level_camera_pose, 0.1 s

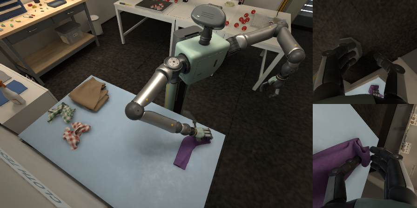R 366 984 452, 78 62 8, 62 -78 6, 25, tips 0 -22 145, 23 21 147, 0 21 147, -23 21 147. L 830 829 732, 0 100 0, 27 0 -96, 43, tips 0 31 145, 23 -30 146, 0 -30 147, -23 -30 147. Base. Camera 1824, 0 80 60, 100 0 0
R591746363578562508562422506025t500500500i500500500m500500500r500500500 L708707433500600500527500404043t500500500i500500500m500500500r500500500 B500500500

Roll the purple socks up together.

R590746363578562508562422506027t500498500i500502500m500502500r500502500 L708707433500600500527500404044m500500499r500500499
